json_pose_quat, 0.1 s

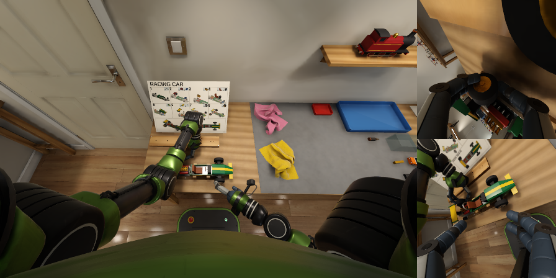R 244 -69 990, 55 34 -76, -23 -81 -53, 69, tips 0 -44 145, 12 43 146, -12 42 146. L 435 156 836, -49 63 -60, -20 -75 -63, 35, tips 0 26 144, 12 -19 144, -12 -35 147. Base. Head 0 62. Camera 101 -1 1683, 46 0 -89, 0 -100 0
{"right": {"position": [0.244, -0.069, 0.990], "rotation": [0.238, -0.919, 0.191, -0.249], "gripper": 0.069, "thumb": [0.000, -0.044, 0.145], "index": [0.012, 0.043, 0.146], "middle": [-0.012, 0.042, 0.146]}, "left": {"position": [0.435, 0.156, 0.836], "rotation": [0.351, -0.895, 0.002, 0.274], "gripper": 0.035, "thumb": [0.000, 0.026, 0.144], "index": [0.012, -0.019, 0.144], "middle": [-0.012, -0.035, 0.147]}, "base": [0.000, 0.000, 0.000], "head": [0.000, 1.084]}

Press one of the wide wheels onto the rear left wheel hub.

{"right": {"position": [0.242, -0.069, 0.991], "rotation": [0.238, -0.919, 0.191, -0.250], "gripper": 0.070, "middle": [-0.012, 0.043, 0.146]}, "left": {"position": [0.436, 0.156, 0.837], "rotation": [0.350, -0.894, -0.002, 0.280], "gripper": 0.020, "thumb": [0.000, 0.005, 0.137], "index": [0.012, -0.010, 0.142], "middle": [-0.012, -0.008, 0.141]}, "base": [-0.001, 0.000, 0.000]}
